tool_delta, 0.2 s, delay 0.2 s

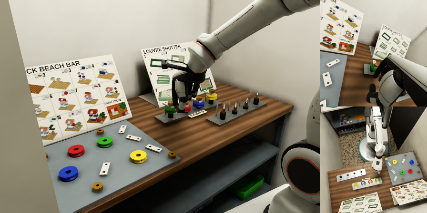R 60 399 860, -13 99 1, -12 -3 99, 10, tips 25 45 154, 25 89 157, 9 62 105, -14 57 94, -30 56 85. Base. Camera 1330, 0 41 91, 100 1 0

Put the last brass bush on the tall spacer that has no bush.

R596457513505506480501t500500500i500500499m500501501r500500500l500500500 B500500500
